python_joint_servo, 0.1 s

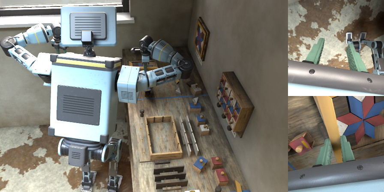R joints 130 68 -83 131 -82 96 -37, 402 -283 103, 10 2 -99, 98 19 10, 20. L joints -35 112 81 122 105 -96 40, 415 319 114, -1 -1 -100, -25 -97 1, 49. Torso joints 354. Base. Camera -1088 -492 1211, 73 10 -68, 16 -99 2
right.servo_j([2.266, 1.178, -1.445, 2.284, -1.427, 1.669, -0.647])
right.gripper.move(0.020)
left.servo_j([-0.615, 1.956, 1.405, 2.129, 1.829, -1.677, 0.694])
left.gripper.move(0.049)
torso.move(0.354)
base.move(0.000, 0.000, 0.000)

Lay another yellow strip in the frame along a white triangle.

right.servo_j([2.188, 1.201, -1.472, 2.320, -1.509, 1.605, -0.721])
right.gripper.move(0.012)
left.servo_j([-0.616, 1.955, 1.405, 2.130, 1.829, -1.677, 0.694])
